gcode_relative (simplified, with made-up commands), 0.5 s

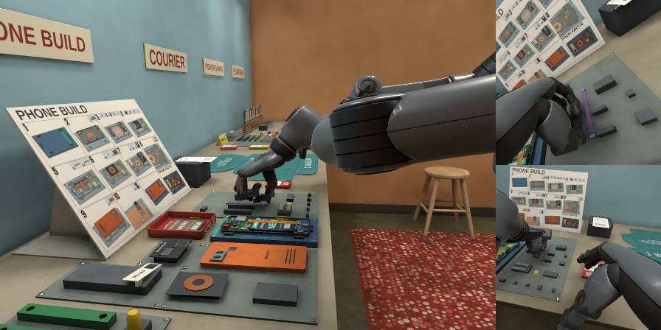R 455 -327 910, 4 52 -85, 100 -8 0, 96, tips 17 -13 122, 29 106 123, 6 107 125, -18 107 121. L 607 -152 815, 7 0 -100, -97 -24 -7, 0, tips 17 -36 107, 25 -57 109, 6 -44 75, -13 -40 66. Base. Camera 404 633 1083, 26 -94 -21, -97 -26 -3

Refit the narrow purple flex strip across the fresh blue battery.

T2 G91 G1 X-26.8 Y-14.3 Z0.4 A0.3 B-0.4 C-0.5 S0.4
